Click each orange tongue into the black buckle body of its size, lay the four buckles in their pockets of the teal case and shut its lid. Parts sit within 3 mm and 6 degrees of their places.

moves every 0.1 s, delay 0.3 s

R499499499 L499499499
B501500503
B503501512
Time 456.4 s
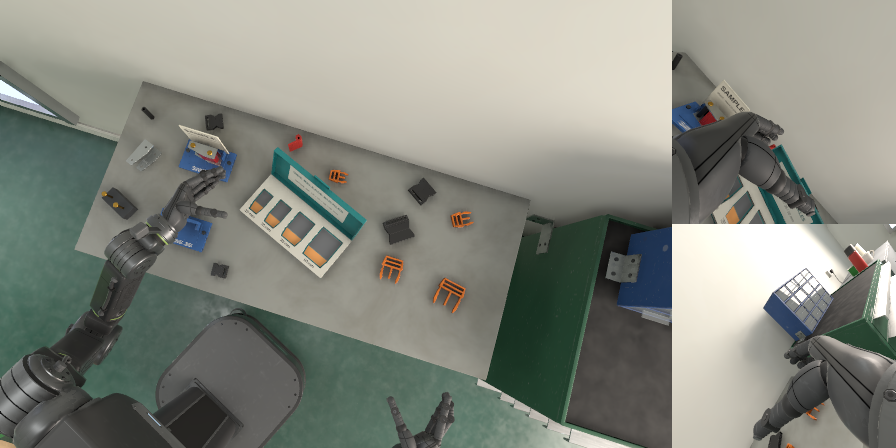C581 R543702202495503600600497505081t513490603i518589604m503590605r489590602l476588586e478754123 L449712297598502517517472405081t513510603i518411604m503411605r489410602l476412586e372753224

B507501524
B510502536
B513503548
B516504558
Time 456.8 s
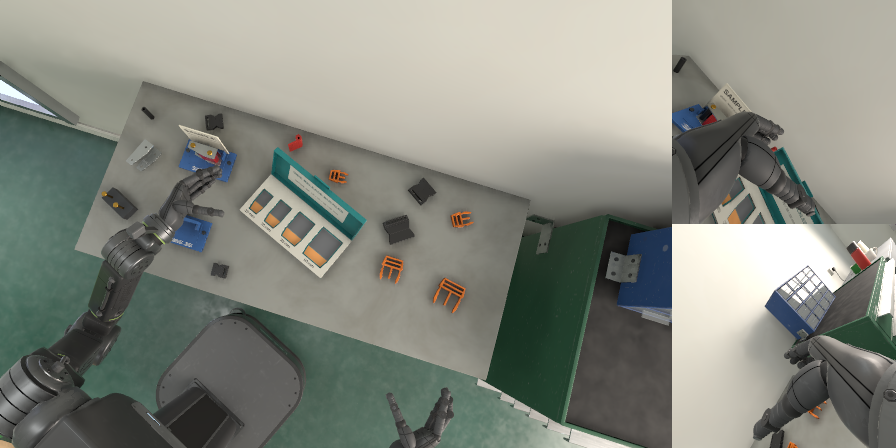C581 R542702205493503600600497507081t513490603i518589604m503590605r489590602l476588586e479754124 L446711298598502519519472406081t513510603i518411604m503411605r489410602l476412586e372753224

B518505566
B519505572
B521506576
B522506579
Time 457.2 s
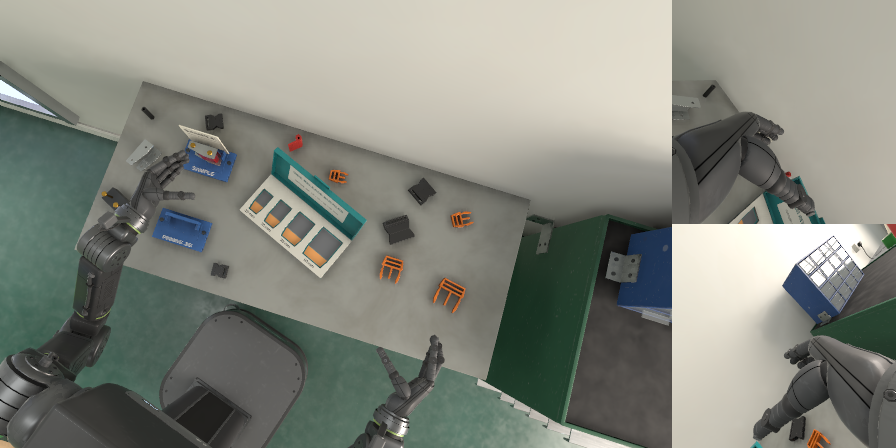C581 R537702229479503598598497521081t513490603i518589604m503590605r489590602l476588586e486754138 L429711307594502534533472410081t513510603i518411604m503411605r489410602l476412586e366753222

B522506580
B521505579
B520505575
B519505570
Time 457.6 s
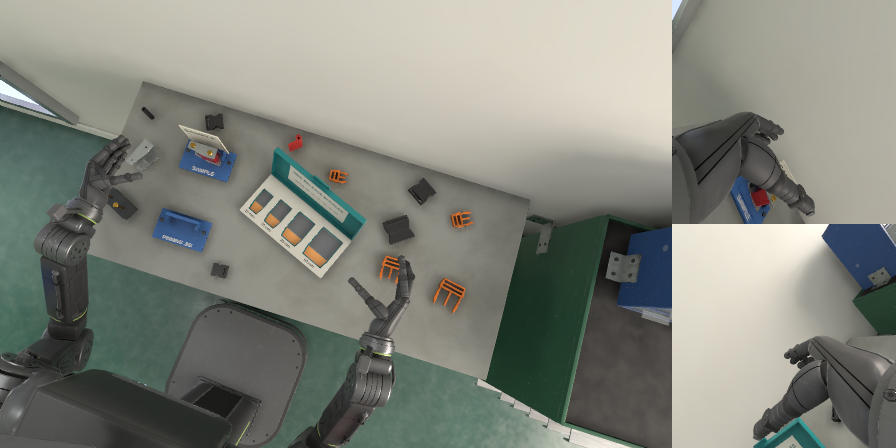C581 R522702263457503590590497543081t513490603i518589604m503590605r489590602l476588586e493754162 L400711315584502554552472419081t513510603i518411604m503411605r489410602l476412586e358753218

B517505562
B515504554
B512503543
B509502532
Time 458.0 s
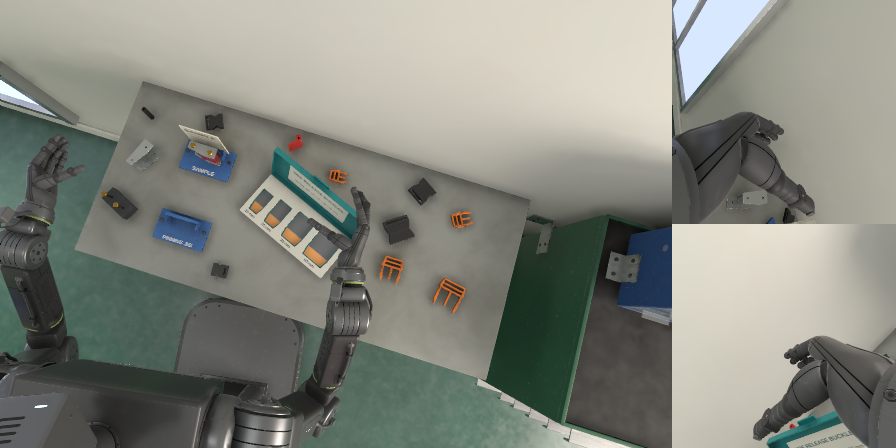C581 R504702289441503581581497559081t513490603i518589604m503590605r489590602l476588586e495754187 L374711316573502569567472431081t513510603i518411604m503411605r489410602l476412586e351753212

B505501520
hold
hold
hold
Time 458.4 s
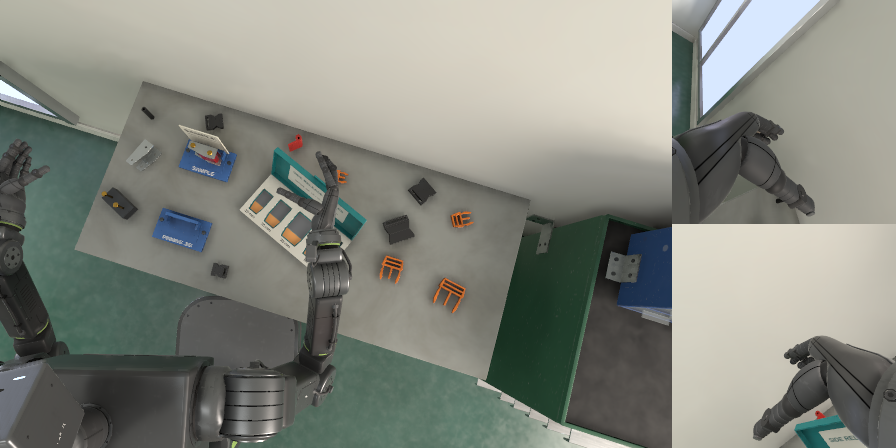C581 R488702305430503572572497570081t513490603i518589604m503590605r489590602l476588586e493754202 L355712314562502578576472441081t513510603i518411604m503411605r489410602l476412586e347753208

hold
hold
hold
hold
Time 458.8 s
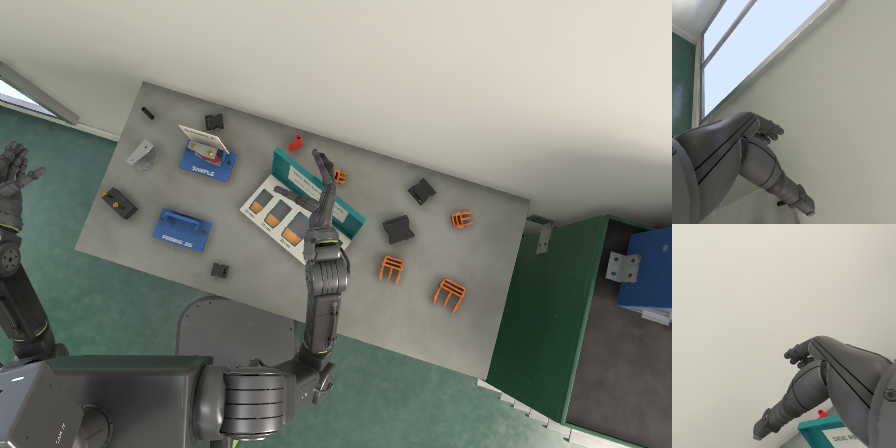C581 R487702305430503571571497570081t513490603i518589604m503590605r489590602l476588586e493754203 L354711313562502579576472441081t513510603i518411604m503411605r489410602l476412586e347753207

hold
Rm500498500
Ri498500500m500484499r500491501l500498501
Ri496500500m500463488r500464495l502480506
Ri496500500m501454468r502447473l505455497
Ri497500500m502465463r502458456l506449473
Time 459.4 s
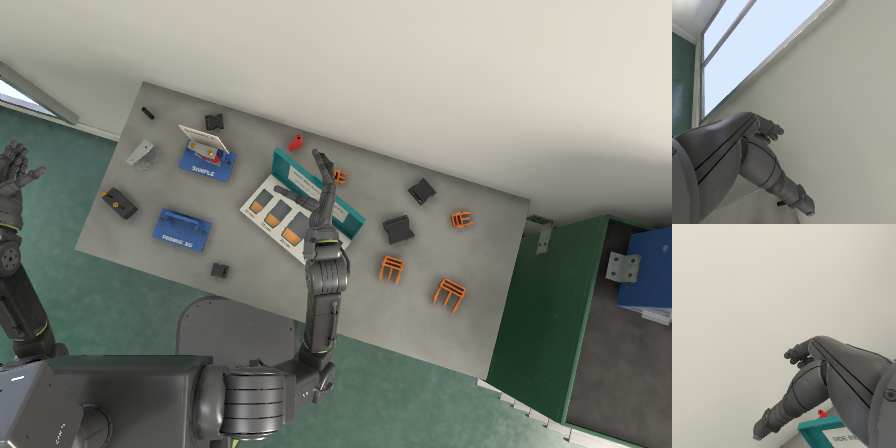C581 R487702305430503571571497570081t513490603i518589604m503589605r489590602l476588586e493754203 L354711313562502579576472441081t513510603i518411604m503411605r489410602l476412586e347753207

Rm501485474r502481463l503469461
Rl501490471
Rm500499495l501500489
Rm500500496r500500496l501500495
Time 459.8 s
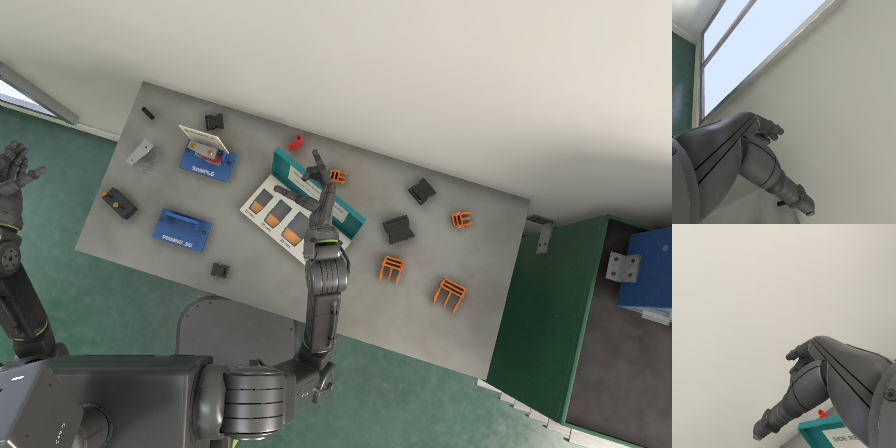C581 R487702305430503571571497570064t513490603i514589604m504544584r490542586l479553589e493754203 L354711314562502579576472441081t513510603i518411604m503411605r489410602l476412586e347753207

R502500498499498498500t500502501i500498501
R506501496496495496500t500515503i500486503m501500498r500500497
R511503494493491493500t500502501i500498501r500500499
R515505492491487490500t500513502i500489502m500500499l500500499
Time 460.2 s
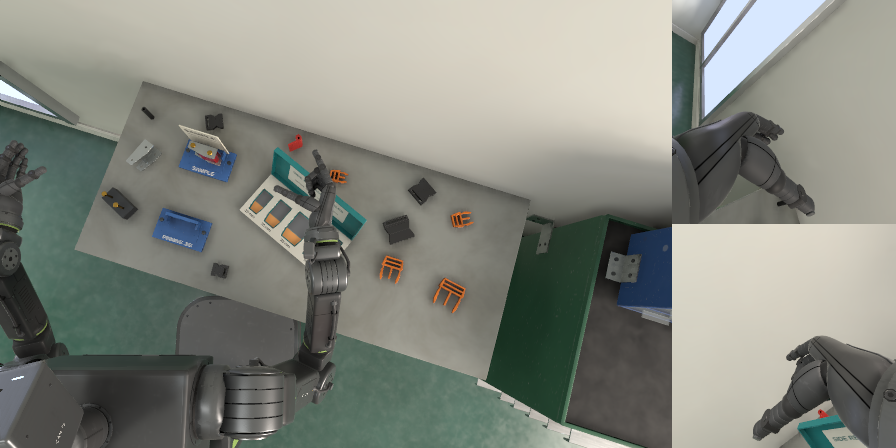C581 R487702306430503571571497570060t513489603i513589604m505536564r491533558l482532553e493754203 L354711314562502579576472441081t513510603i518411604m503411605r489410602l476412586e347753207

R518506490489485487500t500495499i500507498m499500500
R519506490489483485500
R519506489490483484500m500500501
R518505490491483484500
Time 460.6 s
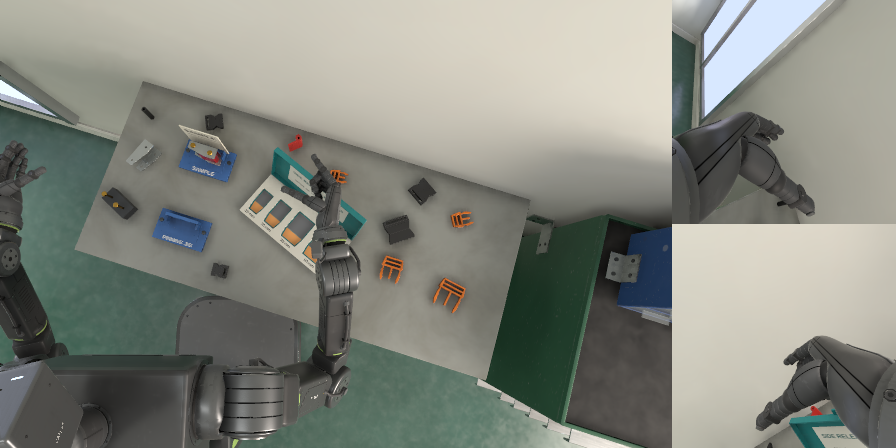C581 R490703304425512565565497576047t513498606i513579607m505536562r492533555l482533550e503750202 L354711313562502579576472441081t513510603i518411604m503411605r489410602l476412586e347753207

R518505490491483484500
R517506490492483484500
R517506490492483483500
R517506490494483482500
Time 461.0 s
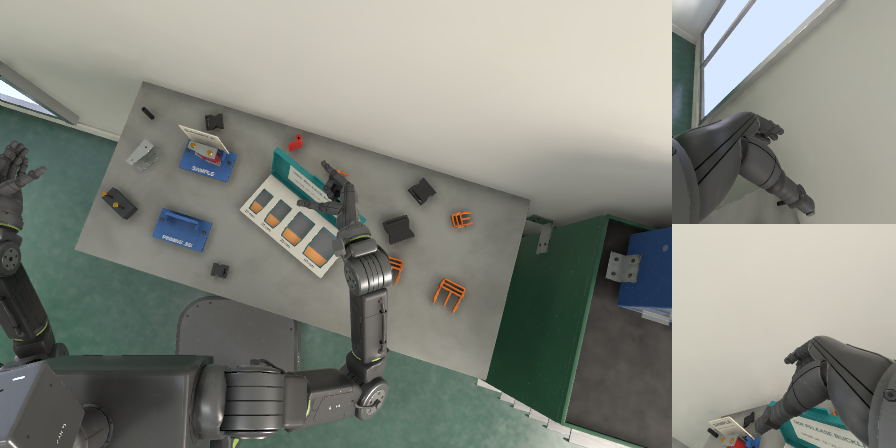C581 R496706301418532547549497587054t513493604i513583606m505536563r492533555l482533550e521739199 L355711314562502579576472441081t513510603i518411604m503411605r489410602l476412586e347753207

R517506489495483482500e525470502
R518507489496483482500e526465498
R519509488496483482500e527460494
R521511486497483481500e522464494
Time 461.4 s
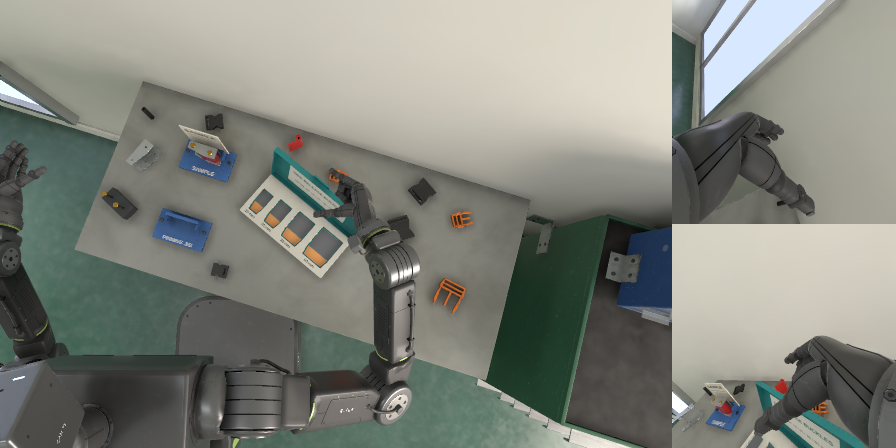C581 R502709297419551527531498595055t513492604i513583606m505536563r492533555l482533550e530730200 L355711314562502579576472441081t513510603i518411604m503411605r489410602l476412586e347753207

R524515484498483481500e518466492
R527518482499483481500e515468489
R530522480500483481500e512470486
R533525477500483481500e509473485
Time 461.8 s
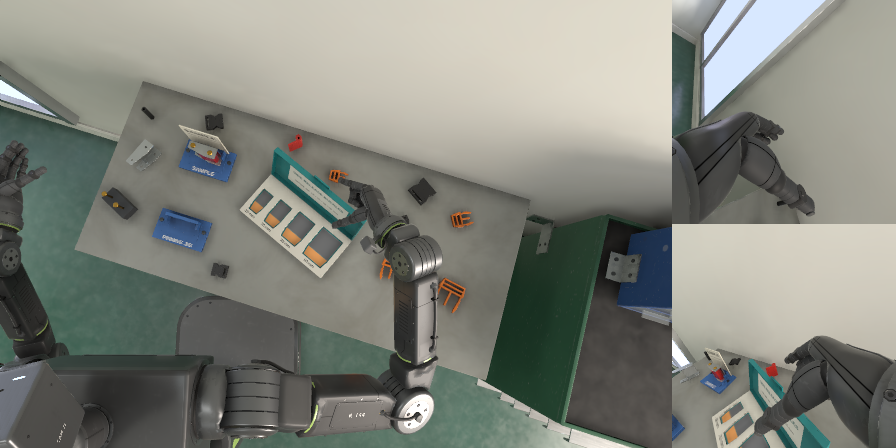C581 R509713293427568510511498599055t513492604i513583606m505536563r492533555l482533550e539718198 L355711313562502579576472441081t513510603i518411604m503411605r489410602l476412586e347753207

R535528476501483481500e507474484
R536529475502483481500e505477484
R537530474504482481500e502485486
R537530474504482481500
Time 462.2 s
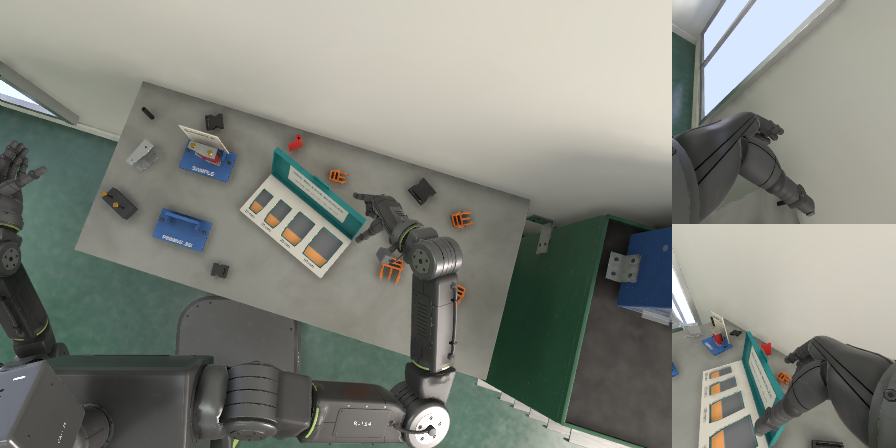C581 R519720287443582497491498600055t513492604i513583606m505536563r492533555l482533550e543709194 L355711314562502579576472441081t513510603i518411604m503411605r489410602l476412586e347753207

R537530473505483481500
R537530473506483481500
R536529473507483482500e496498485
R536529473508483483500e496497485
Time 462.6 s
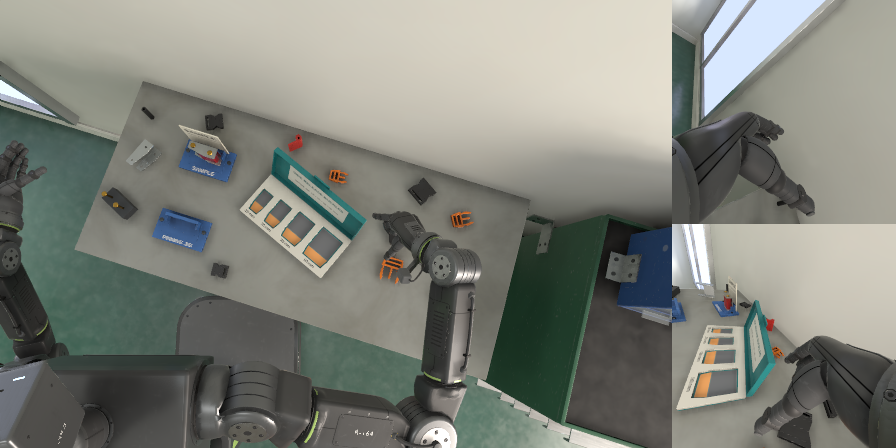C581 R532731279462592491471498596055t513492604i513583606m505536563r492533555l482533550e543704189 L355711313562502579576472441081t513510603i518411604m503411605r489410602l476412586e347753207

R535527474508483483500
R533525475509483483500
R531522476510483483500
R529519477511483484500
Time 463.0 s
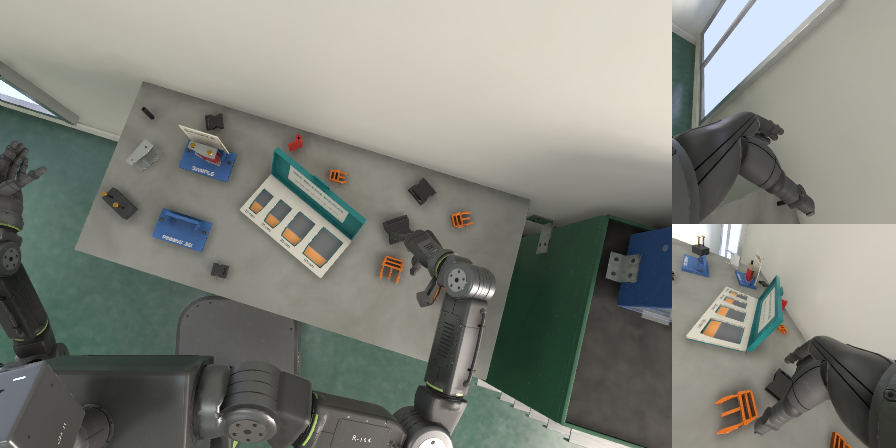C581 R543740271480598492455498589055t513492604i513583606m505536563r492533555l482533550e542704184 L355711313562502579576472441081t513510603i518411604m503411605r489410602l476412586e347753207

R528516478512483485500
R527515479512482486500e493506490
R526514479513482486500e495500489
R526513480513483487500e496499490
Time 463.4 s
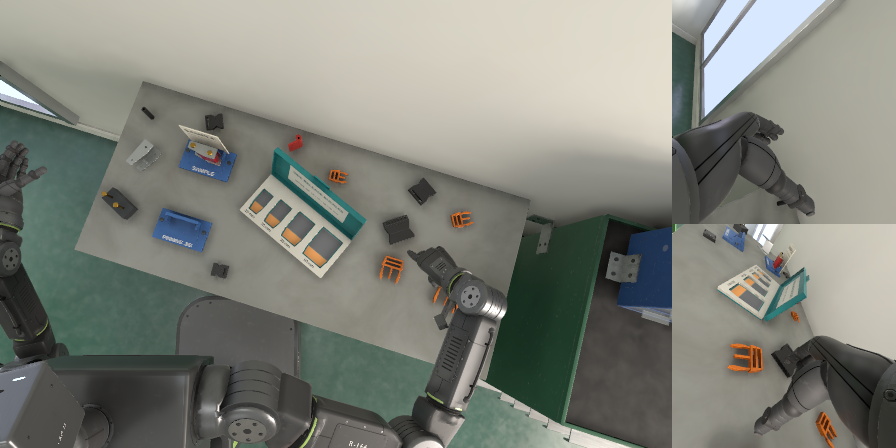C581 R557749263501600503437498577055t513492604i513583606m505536563r492533555l482533550e539707180 L355711313562502579576472441081t513510603i518411604m503411605r489410602l476412586e347753207

R526512480514484488500e495504493
R525512480514484489500e495506496
R521510483512486491500e497502497
R516508487510489493500e500498498
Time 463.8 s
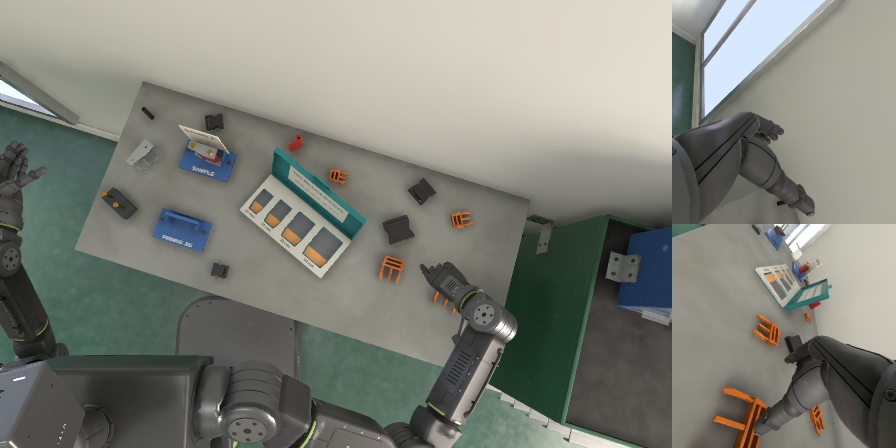C581 R566754257514597519422499563055t513492604i513583606m505536563r492533555l482533550e537709176 L355711313562502579576472441081t513510603i518411604m503411605r489410602l476412586e347753207

R510505491506493495500
hold
hold
hold
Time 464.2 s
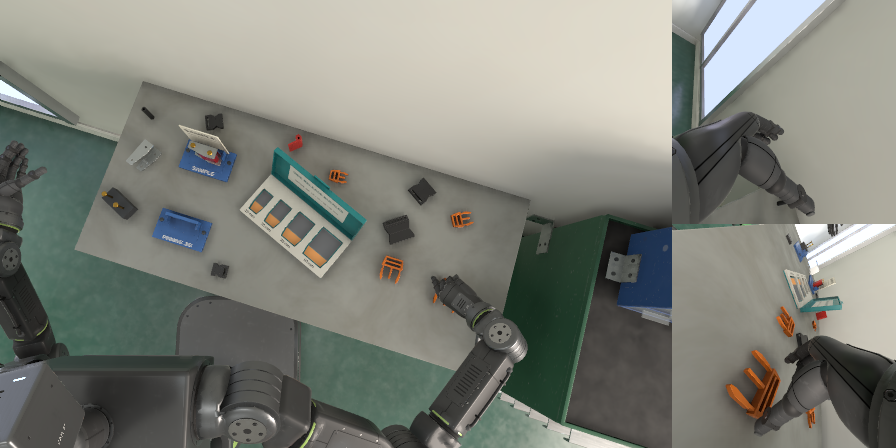C581 R574757252519591536413499549055t513492604i513583606m505536563r492533555l482533550e536710175 L355711313562502579576472441081t513510603i518411604m503411605r489410602l476412586e347753207

hold
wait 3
R499498500
hold
hold
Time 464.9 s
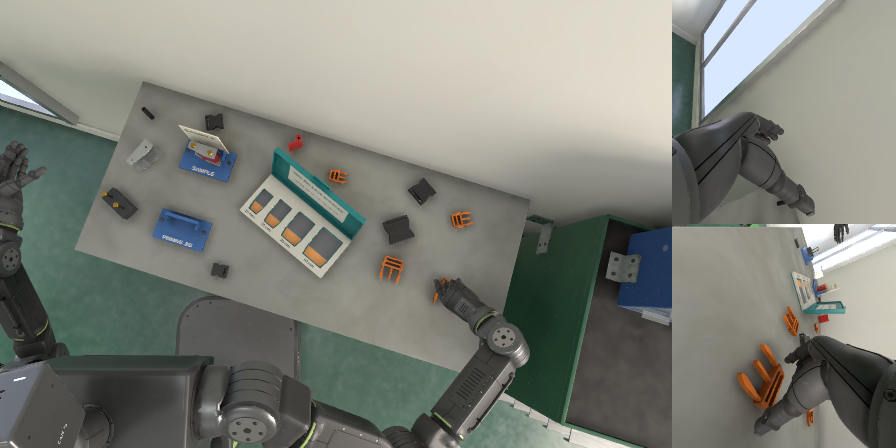C581 R576758251520590539411500546055t513492604i513583606m505536563r492533555l482533550e536709175 L355711313562502579576472441081t513510603i518411604m503411605r489410602l476412586e347754208

hold
R498508500
R497515501
R497517501
R498512500
R499506500
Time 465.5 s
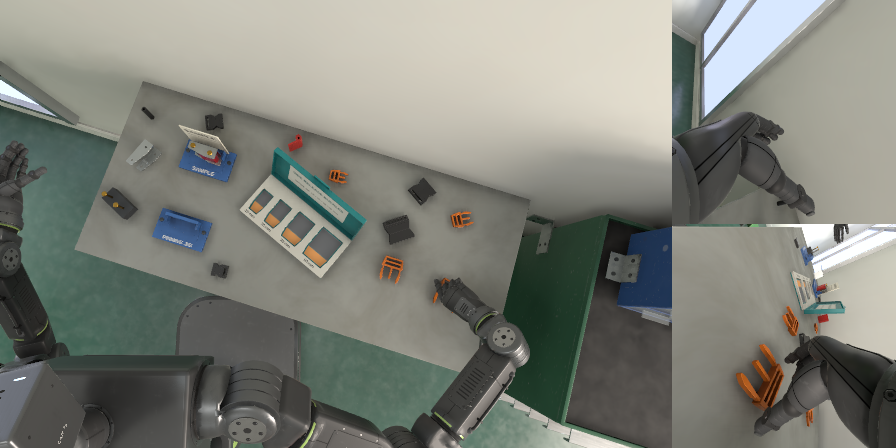C581 R575758251520590539411500546055t513492604i513583606m505536563r492533555l482533550e536709175 L355711313562502579576472441081t513510603i518411604m503411605r489410602l476412586e347754208

Ri500503499
hold
R500503500i501504499
Rt502501501
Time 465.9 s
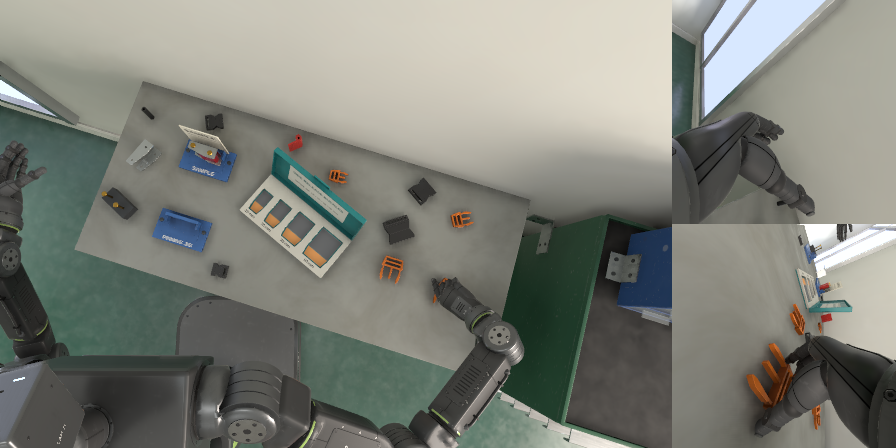C581 R575762251520590539411500546055t511492604i512583605m505536563r492533555l482533550e535711176 L354711313562502579576472441081t513510603i518411604m503411605r489410602l476412586e347754208

Ri502504499
R500501500t502507501i501495500
R500497499t502511501i501488501
R500496499t502514501i501486501
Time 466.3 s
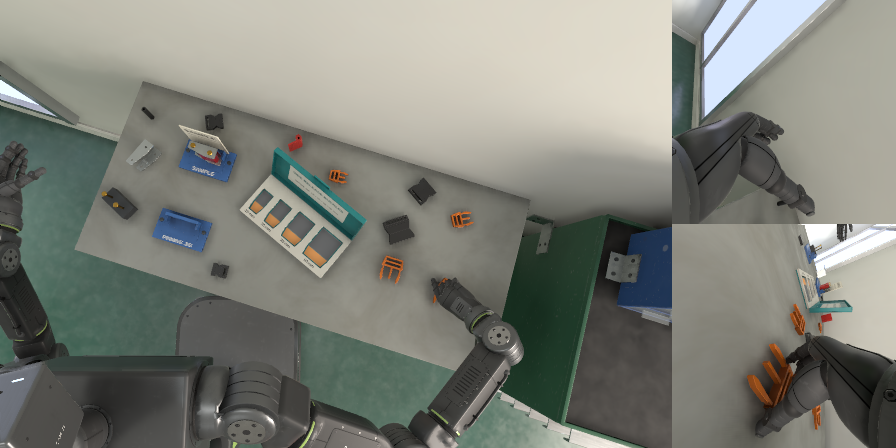C581 R575762251520590539411500546056t511492604i512585605m505536563r492533555l482533550e535711176 L354711313562502579576472441081t513510603i518411604m503411605r489410602l476412586e347754207

Rt502513500i501493500
R499498500t501504500i500495500
Ri500498500
Rt501505501i501492501m500500499
